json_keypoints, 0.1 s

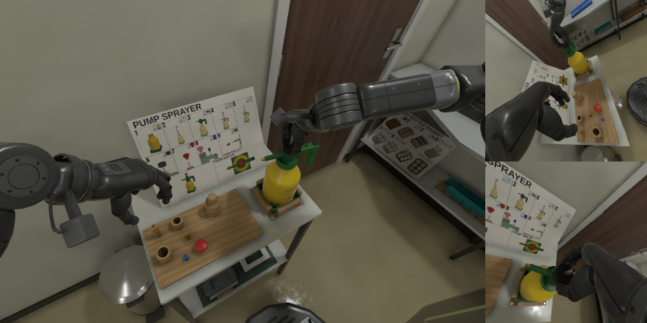R 482 -158 256, 0 1 -100, 94 -33 -1, 37, tips 14 20 124, 24 73 125, 5 72 125, -10 43 56, -22 42 51. L 437 222 302, -1 0 -100, -35 94 0, 49, tips 15 -15 124, 24 -79 125, 6 -79 126, -10 -40 66, -22 -39 60. Base. Camera 165 182 703, 55 -33 -76, -48 -88 3
{"right": {"points": [482.4, -158.7, 376.1, 455.0, -148.2, 256.2, 509.0, -167.0, 255.9], "thumb": [14.2, 20.2, 124.1], "index": [24.3, 72.9, 125.3], "middle": [5.4, 71.8, 125.2], "ring": [-10.1, 42.8, 56.0], "little": [-21.8, 41.6, 50.8]}, "left": {"points": [437.7, 222.1, 421.7, 424.8, 253.7, 301.6, 449.1, 189.5, 301.7], "thumb": [15.0, -15.2, 124.5], "index": [23.5, -78.8, 125.4], "middle": [6.5, -78.8, 125.5], "ring": [-10.1, -40.0, 66.3], "little": [-21.7, -39.0, 60.0]}, "base": [0.0, 0.0, 0.000]}

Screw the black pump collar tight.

{"right": {"points": [483.1, -155.9, 376.0, 467.6, -141.2, 256.0, 497.6, -171.4, 256.0], "thumb": [17.8, 49.2, 116.2], "index": [22.4, 57.3, 121.5], "middle": [5.2, 57.3, 120.3], "ring": [-10.2, 43.3, 55.7], "little": [-21.1, 40.9, 51.3]}, "left": {"points": [437.7, 222.8, 421.7, 424.8, 254.2, 301.6, 449.2, 190.1, 301.8], "thumb": [15.1, -15.1, 124.5], "index": [23.5, -78.6, 125.3], "middle": [6.5, -78.6, 125.0], "ring": [-10.3, -40.0, 65.7], "little": [-21.4, -39.0, 60.1]}, "base": [-0.1, 0.0, 0.000]}
